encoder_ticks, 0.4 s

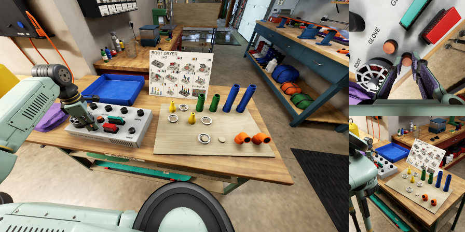R joints -103 101 81 90 80 99 62, 524 453 95, 0 1 -100, -78 -62 0, 23. Torso joints 608. Base. Camera 235 12 518, 69 11 -72, 16 -99 0
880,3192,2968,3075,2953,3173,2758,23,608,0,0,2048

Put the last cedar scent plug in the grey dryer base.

880,3191,2968,3071,2949,3174,2760,55,607,0,0,2048
